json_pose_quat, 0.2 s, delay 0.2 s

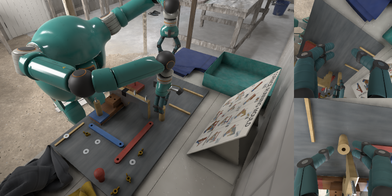R 572 35 99, 0 -1 -100, 15 -99 1, 40, tips 0 -29 146, 12 28 146, -12 28 146. L 428 305 204, 0 -1 -100, 87 49 -1, 38, tips 0 28 145, 12 -27 146, -12 -27 147. Base. Camera 871 -473 686, -45 59 -67, 81 59 -2
{"right": {"position": [0.572, 0.035, 0.099], "rotation": [0.004, 0.997, 0.077, -0.001], "gripper": 0.040, "thumb": [0.000, -0.029, 0.146], "index": [0.012, 0.028, 0.146], "middle": [-0.012, 0.028, 0.146]}, "left": {"position": [0.428, 0.305, 0.204], "rotation": [0.004, 0.503, 0.864, -0.006], "gripper": 0.038, "thumb": [0.000, 0.028, 0.145], "index": [0.012, -0.027, 0.146], "middle": [-0.012, -0.027, 0.147]}, "base": [0.000, 0.000, 0.000]}

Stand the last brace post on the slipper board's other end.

{"right": {"position": [0.572, 0.035, 0.091], "rotation": [0.004, 0.997, 0.078, -0.001], "gripper": 0.035, "thumb": [0.000, -0.024, 0.146], "index": [0.012, 0.024, 0.146], "middle": [-0.012, 0.024, 0.146]}, "left": {"thumb": [0.000, 0.027, 0.145], "index": [0.012, -0.028, 0.146], "middle": [-0.012, -0.028, 0.146]}}
